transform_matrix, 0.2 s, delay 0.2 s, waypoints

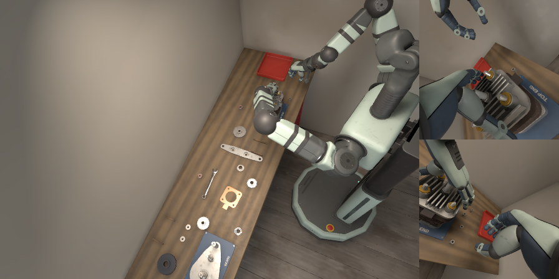R 454 -144 225, -1 -1 -100, 99 -10 -1, 29, tips 12 19 104, 17 61 106, 3 60 105, -10 61 102. L 510 -18 154, 0 -1 -100, -26 97 -1, 81, tips 13 27 93, 18 -106 93, 3 -107 95, -11 -107 91. Base. Camera 51 688 1393, 41 -24 -88, -76 -63 -18
right matrix: 0.102 0.995 -0.011 0.454 0.995 -0.102 -0.011 -0.144 -0.012 -0.010 -1.000 0.225; gripper: 0.029; thumb: 0.012 0.019 0.104; index: 0.017 0.061 0.106; middle: 0.003 0.060 0.105; ring: -0.010 0.061 0.102
left matrix: -0.967 -0.256 0.002 0.510 -0.256 0.967 -0.008 -0.018 0.000 -0.008 -1.000 0.154; gripper: 0.081; thumb: 0.013 0.027 0.093; index: 0.018 -0.106 0.093; middle: 0.003 -0.107 0.095; ring: -0.011 -0.107 0.091
base: 0.000 0.000 0.000

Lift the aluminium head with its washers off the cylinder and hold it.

right matrix: 0.103 0.995 -0.011 0.454 0.995 -0.103 -0.011 -0.145 -0.012 -0.010 -1.000 0.225; gripper: 0.051; thumb: 0.012 -0.007 0.104; index: 0.013 0.084 0.105; middle: 0.005 0.036 0.071; ring: -0.008 0.035 0.074
left matrix: -0.967 -0.256 0.002 0.510 -0.256 0.967 -0.007 -0.019 0.000 -0.008 -1.000 0.154; index: 0.017 -0.106 0.093; middle: 0.003 -0.105 0.094; ring: -0.011 -0.108 0.091
